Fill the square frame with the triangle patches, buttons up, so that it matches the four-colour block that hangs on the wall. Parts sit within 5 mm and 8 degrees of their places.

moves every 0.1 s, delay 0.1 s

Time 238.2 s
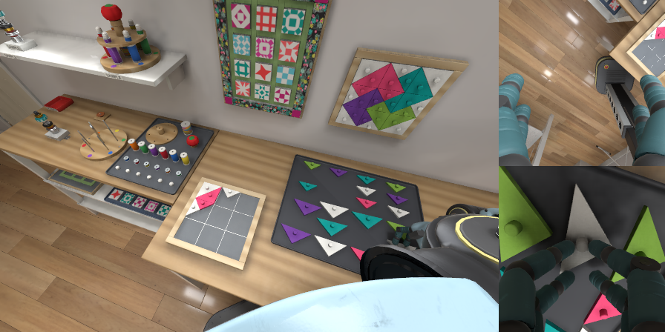C552 R620664294489599501493500400011t519486631i519513631m481515631r481485631e620543256 L370533294500600500593500536112t519566631i519434631m481434631r481566631e388509226 E479552

Rt500500499i500499499m500496500r500504500
Rt500500499i500500499m500495500r500505500
Rm500495500r500505500
Rm500495500r500505500
Rm500495500r500505500
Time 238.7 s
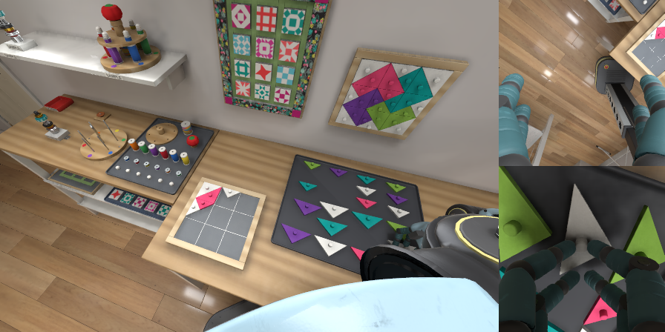C552 R620664294490599501493500400011t519487631i519513631m481509631r481491631e620543256 L370533294500600500593500536112t519566631i519434631m481434631r481566631e388509226 E479552

Rt500502499i500495498m500497498r500503498
Rt500505498i500490496m500493496r500507496
Rt500508497i500486495m500489494r500511494
R500496499t500508497i500487495
R500490499
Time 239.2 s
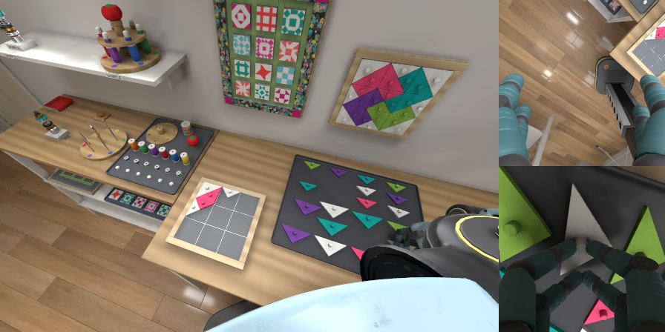C552 R620664294490599501493500400008t519487631i519511631m481506630r481494630e620543256 L370533294500600500593500536112t519566631i519434631m481434631r481566631e388509226 E479552

R495481500500496500500t500508497
R486474501500489500500e498487484
R472471505500479500500
R456473509500470500500
R441480514500464500500
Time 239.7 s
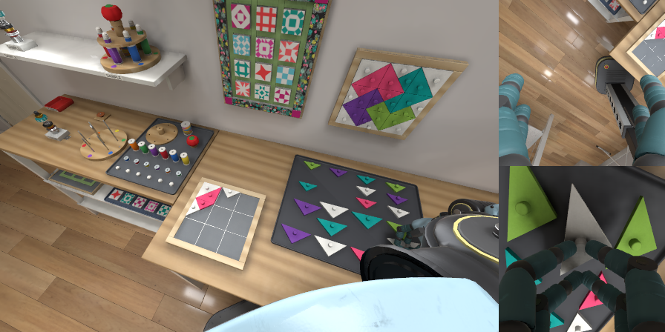C552 R613655296490599499511500401007t519487631i519511631m481506630r481494630e619538252 L370533294500600500593500536112t519566631i519434631m481434631r481566631e388509226 E479552

R430488518500461500500
R423495520500459501500e501514532
R420498521500459501500e501524537
R420499522500459501500e498530545
R421499522501459501500
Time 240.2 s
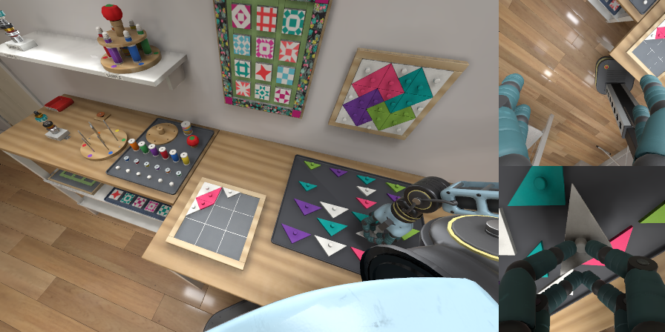C552 R587652303492599493558499418007t519487631i519511631m481506630r481494630e620542264 L370533294500600500593500536112t519566631i519434631m481434631r481566631e389509226 E479552

R421499523501460501500
R421499523501460501500
R421499524501460500500
R421499524500459500500
R421499525500459500500
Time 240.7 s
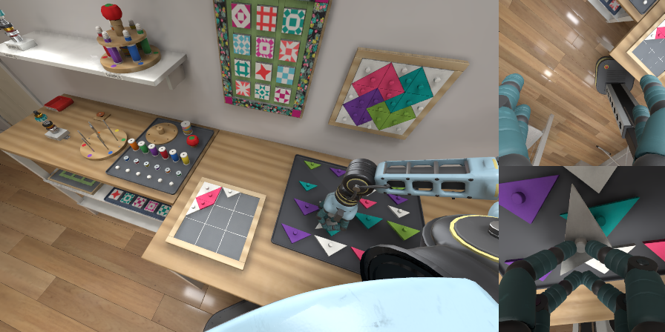C552 R552652314497599490595499468007t519487631i519511631m481506630r481494630e612558288 L370533294500600500593500535112t519566631i519434631m481434631r481566631e389509226 E479552

R421498526500459501500
R421498526501460501500e440527556
R422498527501460501500
R425498526501460501500
R430498525501459501500
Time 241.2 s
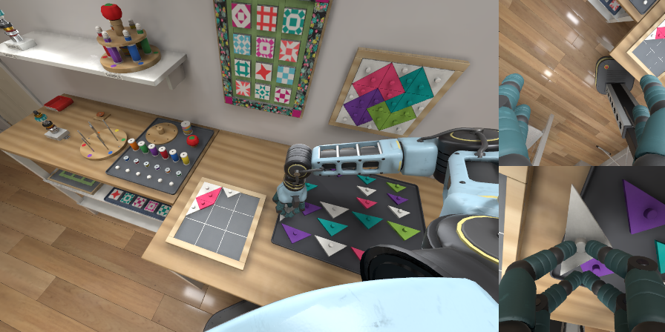C552 R521651325503599489597500524007t519487631i519511631m481506630r481494630e588569311 L370533293500600500593500536112t519566631i519434631m481434631r481566631e389509226 E479552

R441501521501462501500
R455505517501467501500
R471512511501475501500
R486518506
R496518502
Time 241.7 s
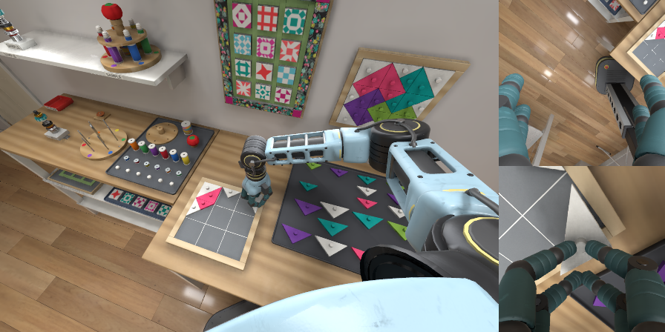C552 R504654332507599491579500562007t519487631i519511631m481506630r481494630e570573318 L370533293500600500593500536112t519566631i519434631m481434631r481566631e389509225 E479552

R500512501
hold
hold
R501500499
hold
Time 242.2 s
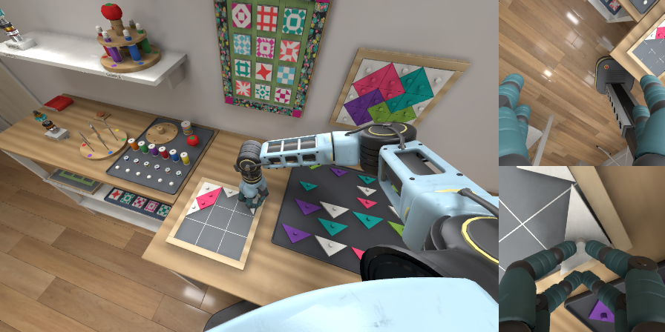C552 R503657332506599492578500563007t519487631i519511631m481506630r481494630e569575317 L370533293500600500593500536112t519566631i519434631m481434631r481566631e389509225 E479552

hold
hold
hold
R502499499
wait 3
R501501499500501501500
R501503498501502502500
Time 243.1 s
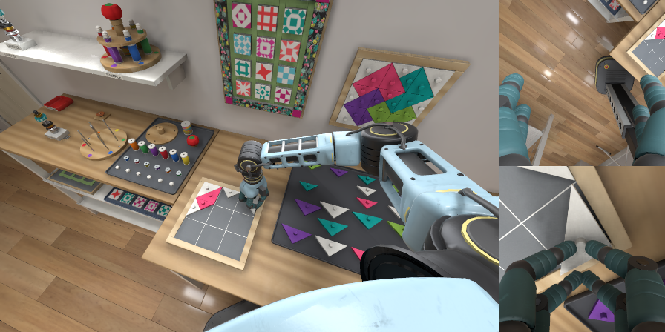C552 R504657332506599492578500563007t519487631i519511631m481506630r481494630e569574317 L370533293500600500593500536112t519566631i519434631m481434631r481566631e389509225 E479552

R502506498
R502507498
R502507500
R501505501t500506497i500491496m500492496r500508496
R500503502t500502499i500497499m500497499r500503499
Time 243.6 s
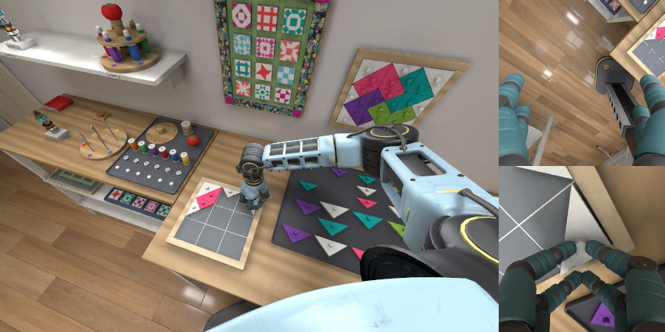C552 R504660332505600493579501562007t519487631i519511631m481506630r481494630e570576317 L370533293500600500593500536112t519566631i519434631m481434631r481566631e389509225 E479552

Rt500499500i500501500m500501500r500499500
R501499500t500497500i500503500m500503500r500497500
R501498499t500495500i500505500m500505500r500495500
R501497499t500493500i500507499m500510500r500490500
Rt500496501i500505500
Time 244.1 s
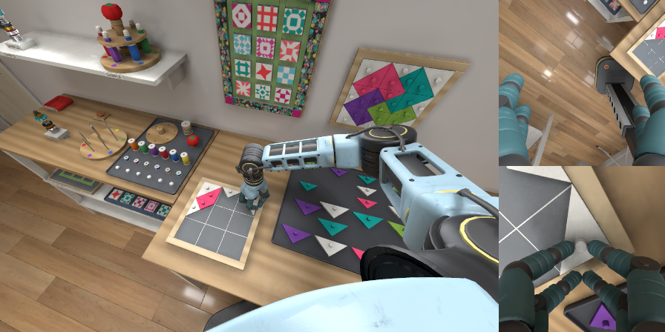C552 R504660333505600493579501562015t519483630i519515631m481510630r481490630e570576317 L370533293500600500593500536112t519566631i519434631m481434631r481566631e389509225 E479552

Rt500499500m500507500r500493500
Rt500501500
Rt500501500
hold
R501496499
R501490499
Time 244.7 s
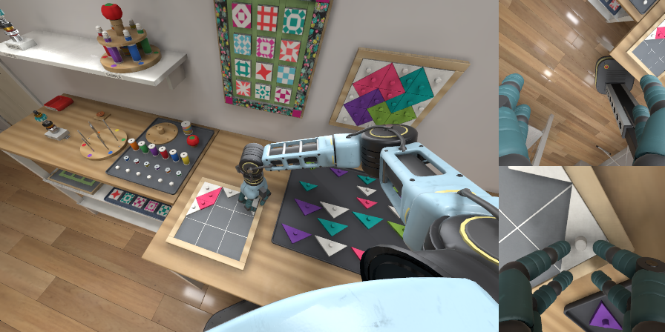C552 R504660333505600493579501562021t519481631i519519631m481518630r481482630e570575317 L370533293500600500593500536112t519566631i519434631m481434631r481566631e389509225 E479552

R505485498
R512481496500501500500
R525483492
R538489487
R551495483
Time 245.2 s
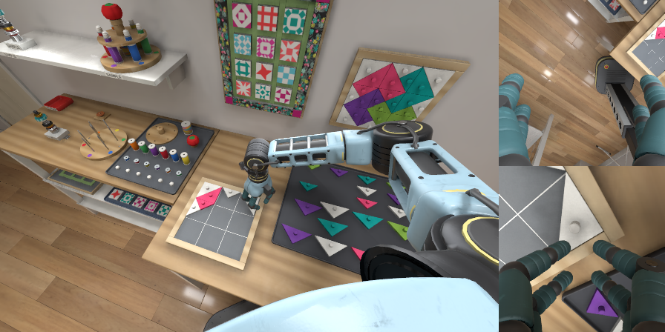C552 R512653330504600493579501561021t519481631i519519631m481518630r481482630e577572316 L370533293500600500593500536112t519566631i519434631m481434631r481566631e389509225 E479552

R560499480499501499500
R566500478
R568500477
R569499477499501499500
R569499477
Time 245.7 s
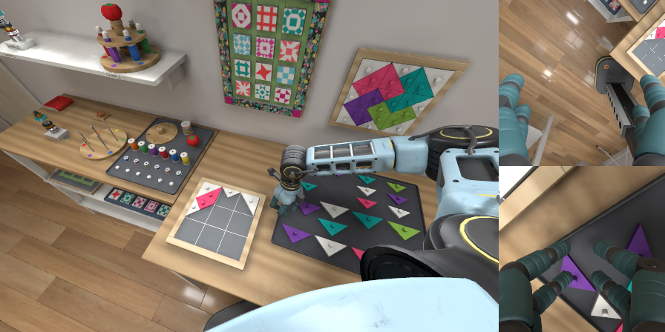C552 R535653322505600493580501560021t519481631i519519631m481518630r481482630e598566304 L370533293500600500593500536112t519566631i519434631m481434631r481566631e389509226 E479552

R569499477499501499500
R569500476
R567500477499501499500
R562501479
R553504482500501499500
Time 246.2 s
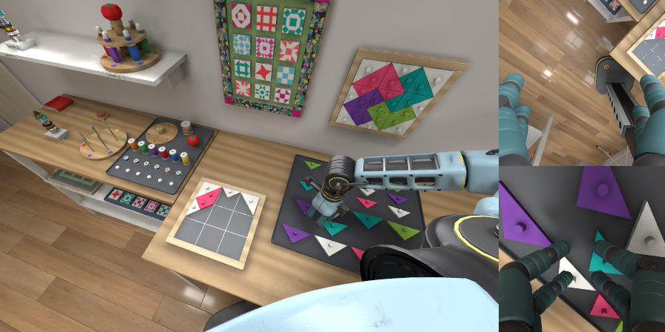C552 R564653313505600492581501559021t519481631i519519631m481518630r481482630e614556285 L370533293500600500593500536112t519566631i519434631m481434631r481566631e388509226 E479552

R541509486
R527512490
R514512495
R506509498
hold
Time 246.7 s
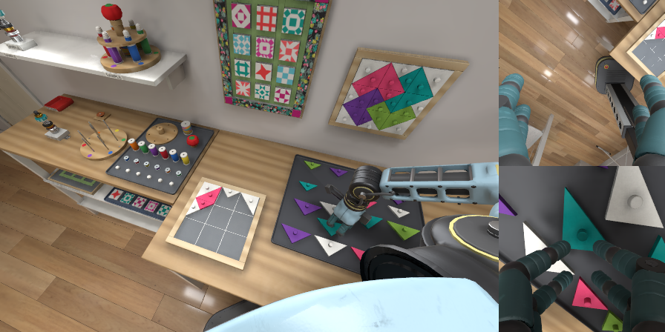C552 R573657310506600492581500559021t519481631i519519631m481518630r481482630e616553280 L370533294500600500593500536112t519566631i519434631m481434631r481566631e389509226 E479552

hold
hold
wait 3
R499500499
hold
hold
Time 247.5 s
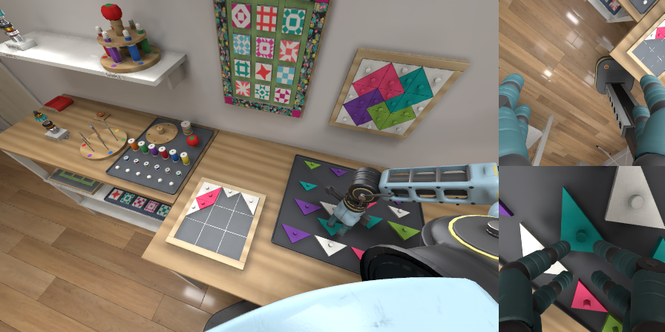C552 R573658310506600492581500559021t519481631i519519631m481518630r481482630e616553280 L370533293500600500593500536112t519566631i519434631m481434631r481566631e389509226 E479552

hold
R500507499
R500513499
R500515499
R500513499t500505500i500495500m500497500r500504500
R500508499500500500500
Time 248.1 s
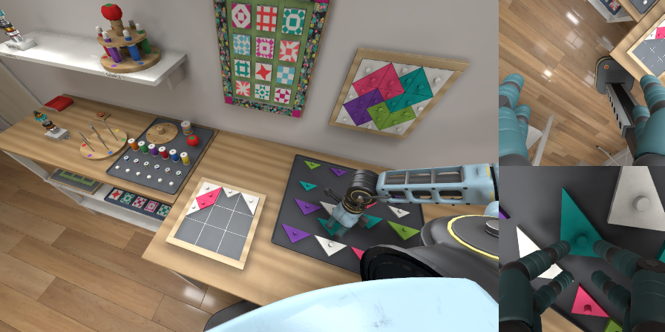C552 R573662310506599492581500559021t519481631i519519631m481518630r481482630e615555282 L370533293500600500593500536112t519566631i519434631m481434631r481566631e389509226 E479552

R500505499t500505500m500497501
Rt500505500i500495500m500497501r500504501
Rt500505500i500495500m500496500
Rt500501500i500500501m500495500r500504500
Rt500499500i500501500m500495500r500505500
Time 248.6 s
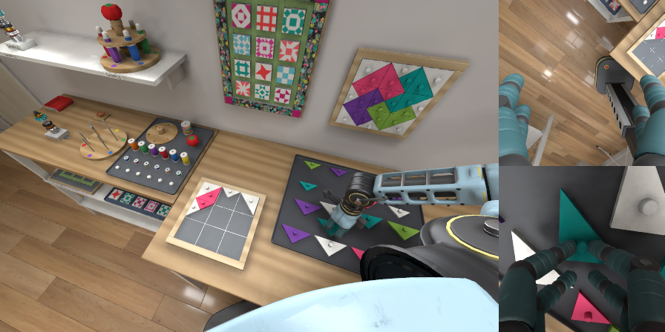C552 R573664310506599492581500559009t519488631i519513632m481513631r481487631e615555283 L370533293500600500593500536112t519566631i519434631m481434631r481566631e389509226 E479552

Rm500495500r500505500
Rm500495500r500505500
Rm500495500r500505500
Rt500503499i500495499m500498499r500503499
Rt500507498i500490497m500493497r500507497
